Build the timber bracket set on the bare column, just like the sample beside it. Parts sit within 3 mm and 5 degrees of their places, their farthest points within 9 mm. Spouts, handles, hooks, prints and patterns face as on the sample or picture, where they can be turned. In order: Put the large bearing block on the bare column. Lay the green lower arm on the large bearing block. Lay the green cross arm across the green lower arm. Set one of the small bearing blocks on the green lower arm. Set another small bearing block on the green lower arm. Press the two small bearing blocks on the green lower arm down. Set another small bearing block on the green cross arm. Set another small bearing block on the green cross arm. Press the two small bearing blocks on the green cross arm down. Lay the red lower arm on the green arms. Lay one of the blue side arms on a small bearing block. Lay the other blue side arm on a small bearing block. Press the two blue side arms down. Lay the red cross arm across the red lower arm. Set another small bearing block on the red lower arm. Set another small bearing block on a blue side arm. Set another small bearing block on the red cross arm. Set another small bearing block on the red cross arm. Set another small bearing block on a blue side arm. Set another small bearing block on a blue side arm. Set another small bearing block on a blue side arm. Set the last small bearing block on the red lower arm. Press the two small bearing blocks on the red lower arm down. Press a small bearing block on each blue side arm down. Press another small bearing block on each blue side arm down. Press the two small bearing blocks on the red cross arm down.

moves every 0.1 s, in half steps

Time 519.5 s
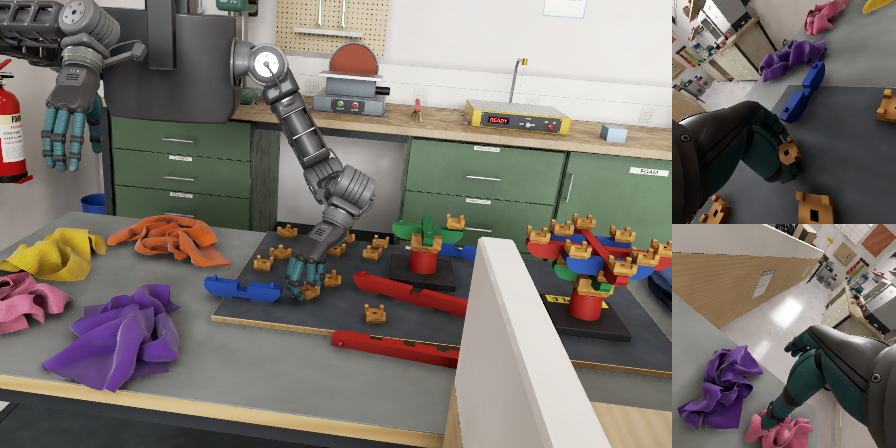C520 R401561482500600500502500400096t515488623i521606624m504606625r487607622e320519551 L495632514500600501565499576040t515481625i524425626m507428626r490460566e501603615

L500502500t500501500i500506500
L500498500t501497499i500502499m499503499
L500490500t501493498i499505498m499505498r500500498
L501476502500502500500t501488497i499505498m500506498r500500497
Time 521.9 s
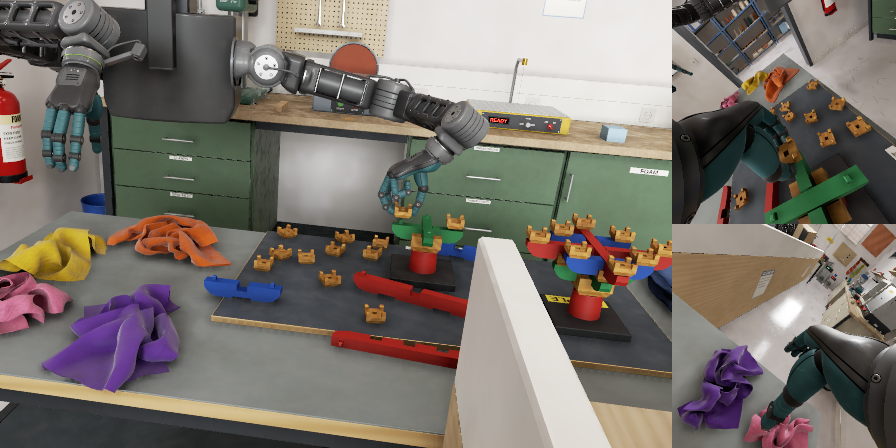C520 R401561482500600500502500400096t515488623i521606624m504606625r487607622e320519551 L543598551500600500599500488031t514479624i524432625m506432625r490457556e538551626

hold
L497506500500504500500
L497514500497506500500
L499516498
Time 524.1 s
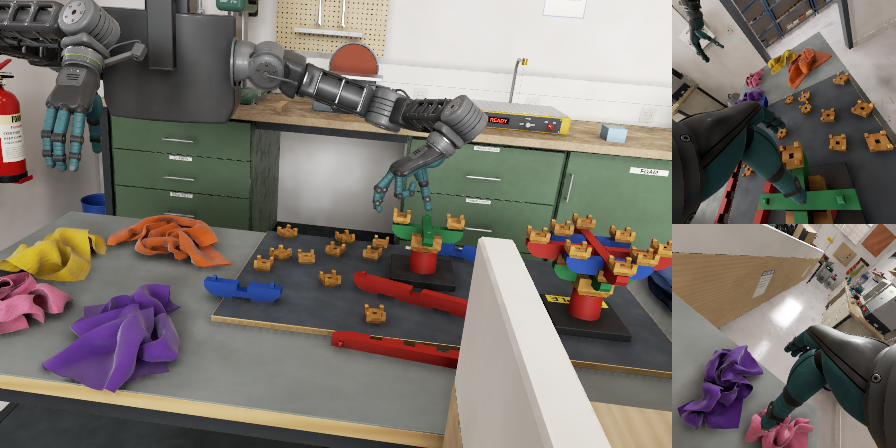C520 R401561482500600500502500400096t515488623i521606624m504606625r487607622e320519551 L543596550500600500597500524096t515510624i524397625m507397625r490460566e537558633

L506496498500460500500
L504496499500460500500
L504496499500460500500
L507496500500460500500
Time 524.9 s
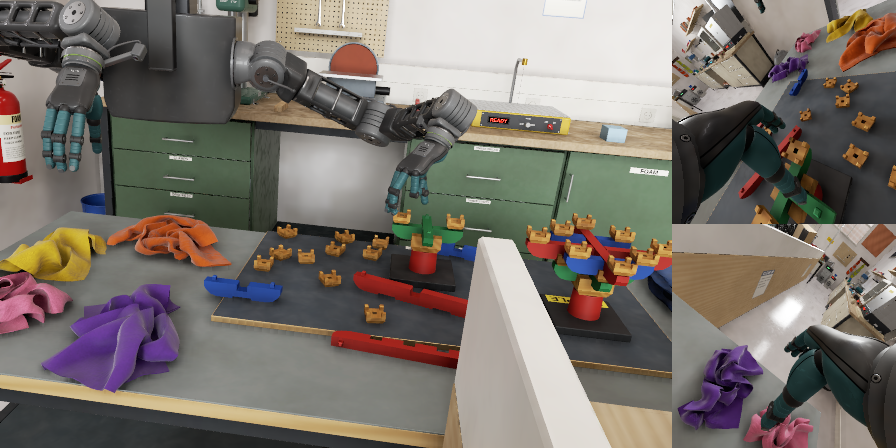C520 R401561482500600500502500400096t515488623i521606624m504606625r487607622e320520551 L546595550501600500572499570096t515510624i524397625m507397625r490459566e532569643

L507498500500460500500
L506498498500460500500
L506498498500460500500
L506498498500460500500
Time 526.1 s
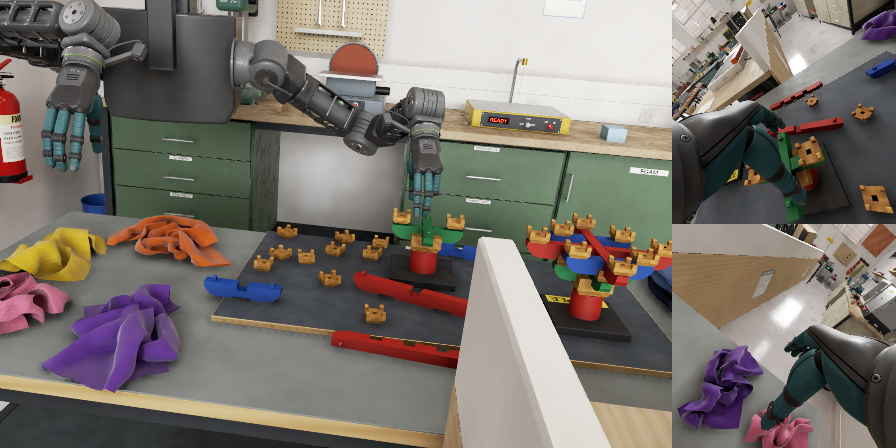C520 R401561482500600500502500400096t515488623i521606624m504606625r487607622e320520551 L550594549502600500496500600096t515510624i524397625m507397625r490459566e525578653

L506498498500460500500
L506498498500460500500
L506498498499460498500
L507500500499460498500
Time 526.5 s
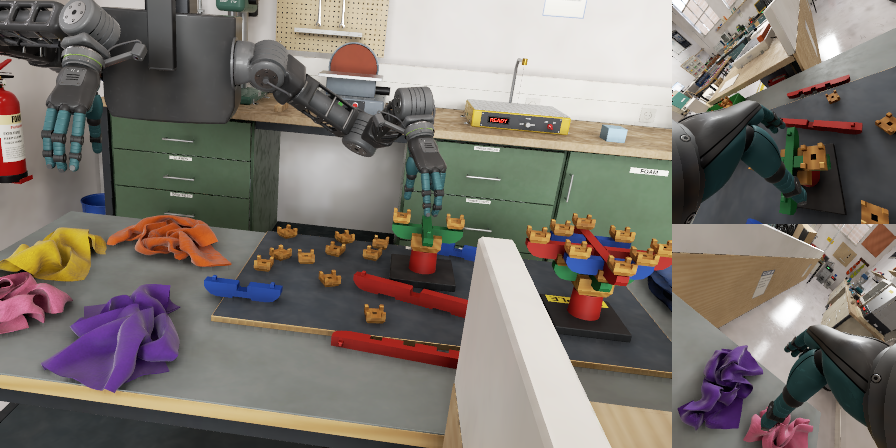C520 R401561482500600500502500400096t515488623i521606624m504606625r487607622e320520551 L551593549502600500465500594096t515510624i524397625m507397625r490459566e524579654

L507502500500460500500
L506500498498460501500
L506498498500460500500e505494494
L506500498500460500500
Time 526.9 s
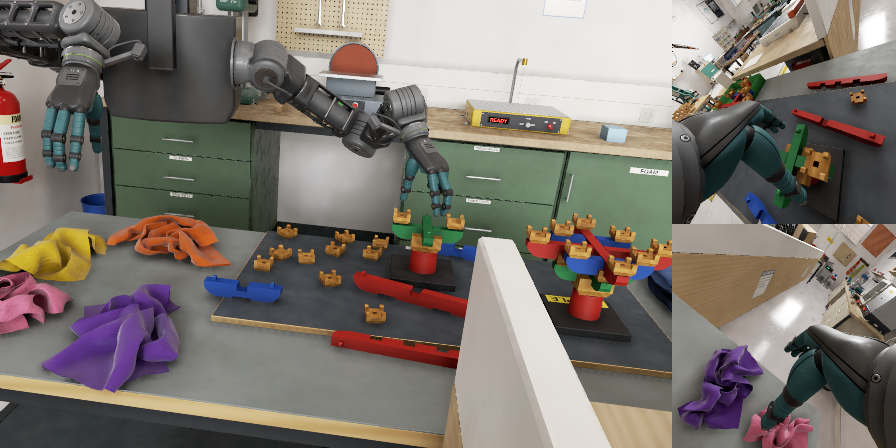C520 R401561482500600500502500400096t515488623i521606624m504606625r487607622e320519551 L553593549502600501440501580096t515510624i524397625m507397625r490459566e525579652

L507500500499460498500
L506500498497460500500
L506500498500460500500
L506500498500460500500
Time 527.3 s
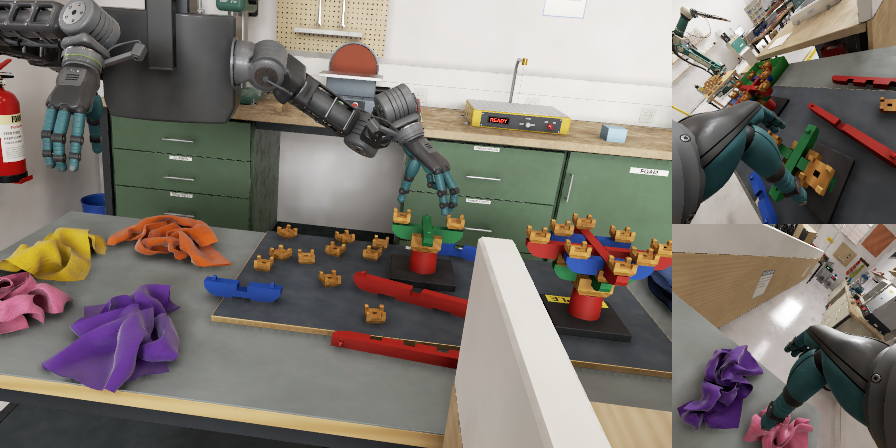C520 R401561482500600500502500400096t515488623i521606624m504606625r487607622e320519551 L554594549502600501420502560096t515510624i524397625m507397625r490459566e526578649

L507500500500460500500e513486481
L507500500500460500500
L507500500500460500500
L506502498500460500500
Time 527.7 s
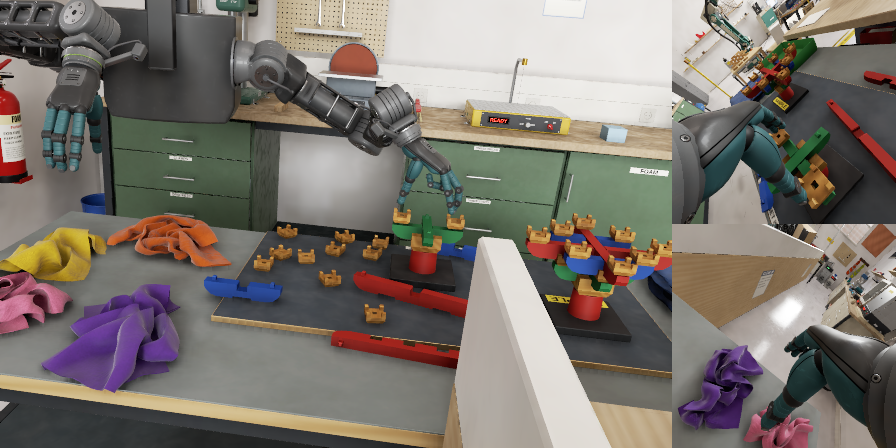C520 R401561482500600500502500400096t515488623i521606624m504606625r487607622e320519551 L555593549503600501407502536096t515510624i524397625m507397625r490459566e528576645

L506502498499462498500
L506502498500466500500
L506504498500472500500
L506516498500482500500
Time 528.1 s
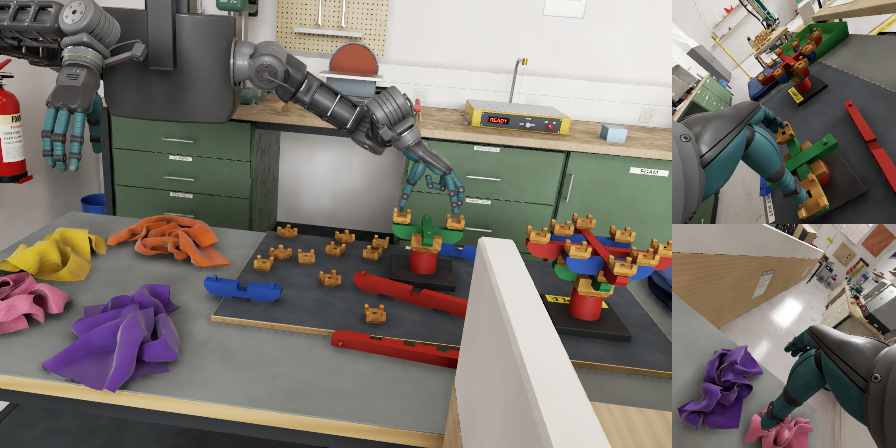C520 R401561482500600500502500400096t515488623i521606624m504606625r487607622e320519551 L557594548503600501401503516096t515510624i524397625m507397625r490459566e530574640

L504528499e500500503
L501532502
L499526506501500502500
L500520503
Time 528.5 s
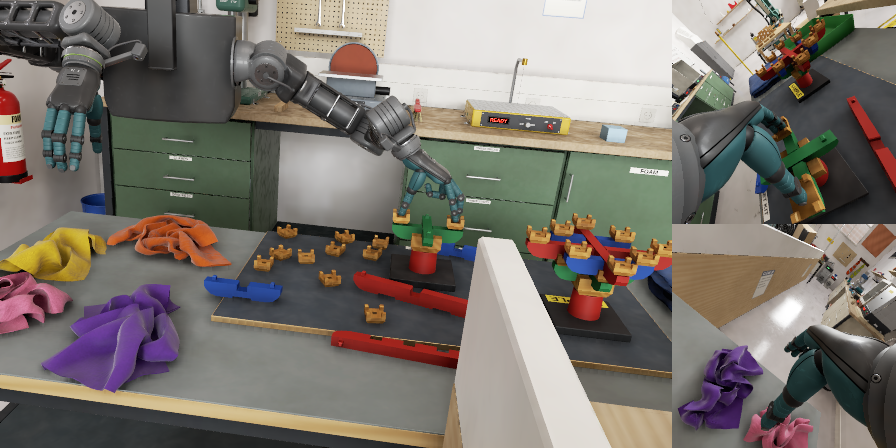C520 R401561482500600500502500400096t515488623i521606624m504606625r487607622e320519551 L557599549503600501401503512096t515511623i524397625m507396625r490459566e530575640

L500520503
L498522504501498502500t500498501i499499500m500500501
L496524505
L496522505504500502500t500497501m499500501
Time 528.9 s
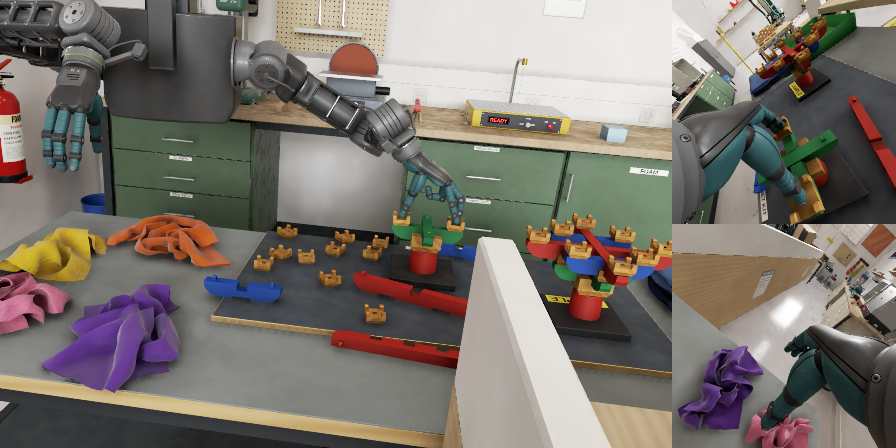C520 R402561482500600499502499400096t515488623i521606624m504606625r487607622e320519551 L558600549503600501401503511096t514511623i523396625m507397625r490459566e529575640

Lt501497501
hold
Lt501497501m499499502
hold
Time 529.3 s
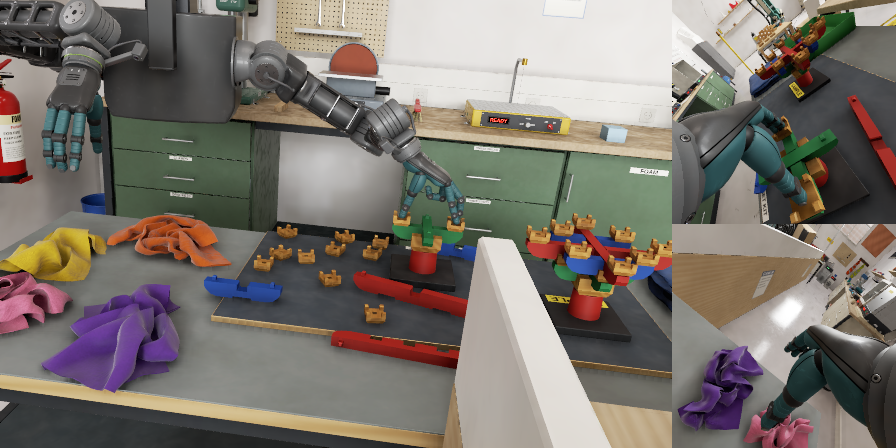C520 R402561482500600499502500400096t515488623i521606624m504606625r487607622e320519551 L558600549503600501401503512096t515511623i523396625m507397625r490459566e529575640

L498512504t501496501
L500498500501500502500m498499501
L502482499500502500500
L502464499500508500500
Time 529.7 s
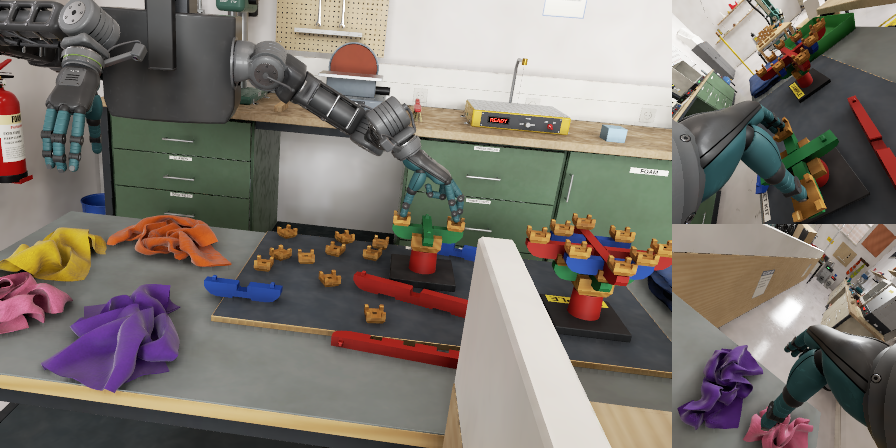C520 R401561482500600500502500400096t515488623i521606624m504606625r487607622e320519551 L557598549504600502401503513096t516508624i523396625m505396626r490459566e530575640

L502462499500512500500t500501500m501500499
L500478500
Lt499502499
hold
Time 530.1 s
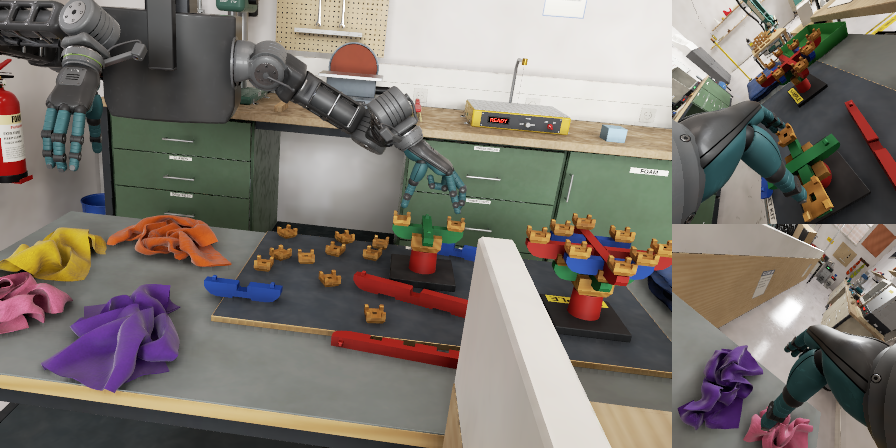C520 R401561482500600500502500400096t515488623i521606624m504606625r487607622e320519551 L557594549503600502402503517096t515509624i523396625m506396625r490459566e530574640

hold
L495478503500516500500t500492501i500506501m500506500
L488460511500532500500t500486501i500512501m500512500
L478454521500540500500t500492501i501511500m500512500
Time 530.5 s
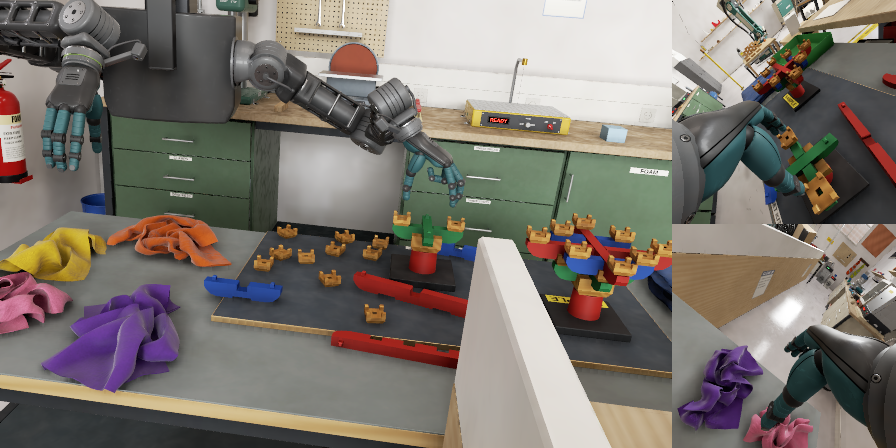C520 R401561482500600500502500400096t515488623i521606624m504606625r487607622e320519551 L556590549503600501404503527085t515503624i523403626m506401625r490459566e530574642

L470464526501540502500t500495500i501508499m500505500
L462476529501540502500t500497500i500502499m500505500e483518539
L459486532501540502500t500497500i500499500m500502500
L457496536503540500500t500492500i500502500m500505500r500500498
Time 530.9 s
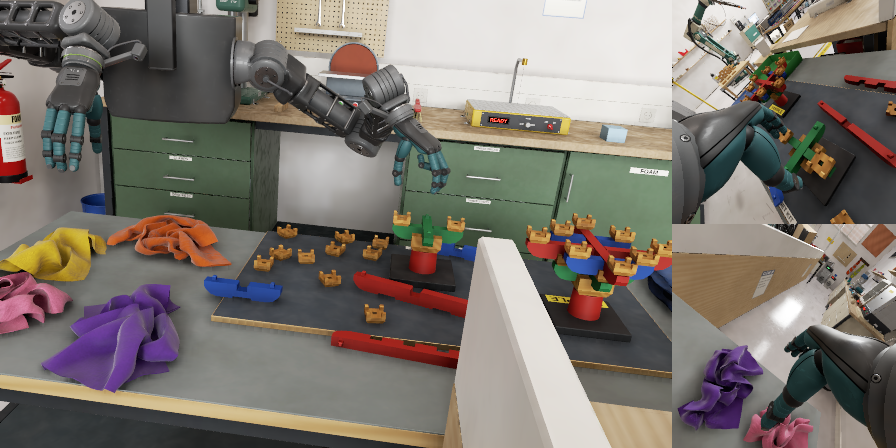C520 R401561482500600500502500400096t515488623i521606624m504606625r487607622e320520551 L548584556503600501417502556072t515496625i524409625m506410625r490459566e526578649

L454500535501540502500t500498500m500501500r500501500
L455506534501540502500t500495500i500505500m500503500r500500499
L457510533500540500500t500503500i500499500m500499500r500500501
L457516533500540500500i500499500
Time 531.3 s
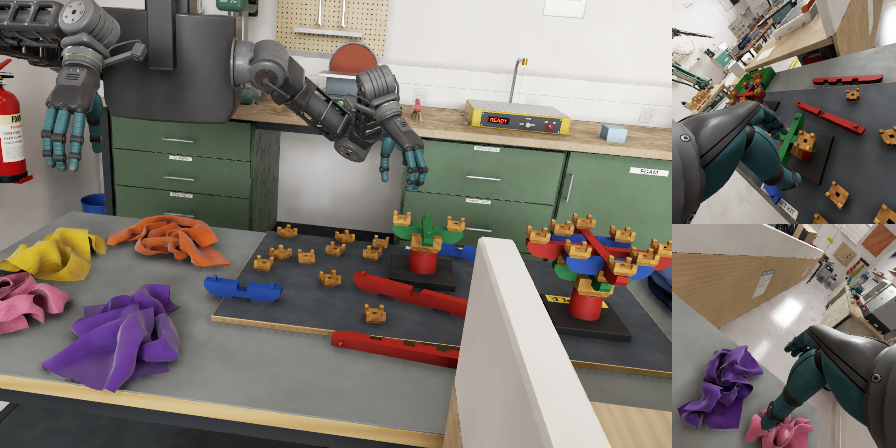C520 R401561482500600500502500400096t515488623i521606624m504606625r487607622e320519551 L540585562503600501433501574065t515492625i524413625m506412625r490460565e519584658

L459522532501540502500
L464530528501542502500
L468536525501542502500
L473544521501540502500e462508544
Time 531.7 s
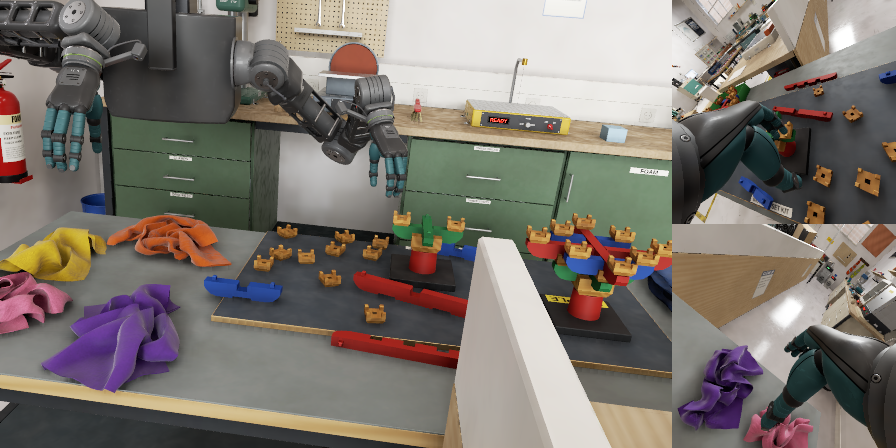C520 R401561482500600500502500400096t515488623i521606624m504606625r487607622e320519551 L532592568502600501461500592069t515495625i524411625m506411625r490460566e511588666

L477550516501540502500e467504540
L484554512501540502500
L490554507501540502500
L495556503500540500500
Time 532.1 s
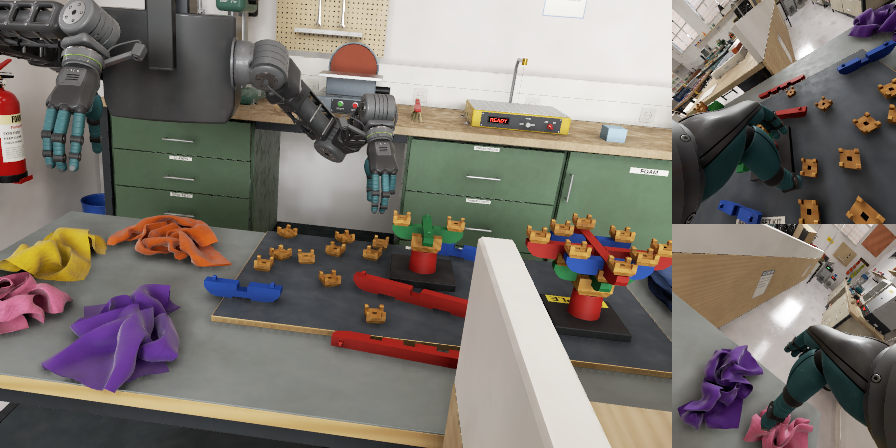C520 R401561482500600500502500400096t515488623i521606624m504606625r487607622e320519551 L529603570501600501488499599069t515495625i524411625m506411625r490460566e505589673

L500556500500540500500
L502556499498540501500
L505556497500542500500
L507556495501542502500
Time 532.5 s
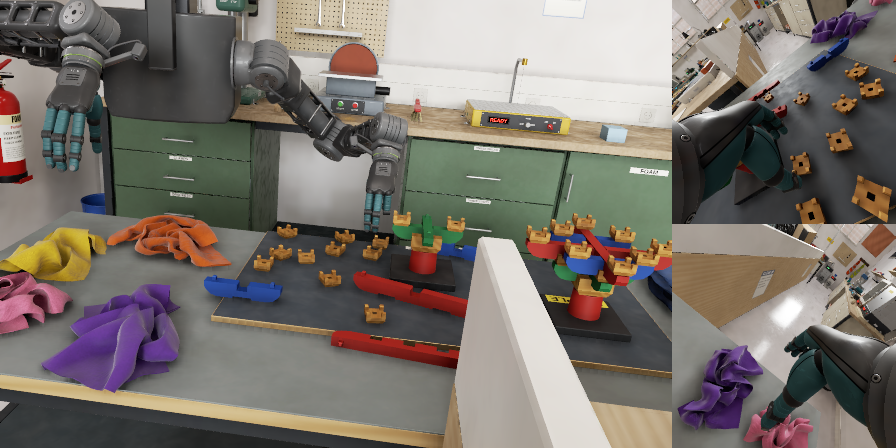C520 R401561482500600500502500400096t515488623i521606624m504606625r487607622e320519551 L529614570501600501516499599069t515495625i524411625m506411625r490460566e505588674

L508554494501540502500
L507546493500532500500
L505536494500524500500
L505524497500514500500
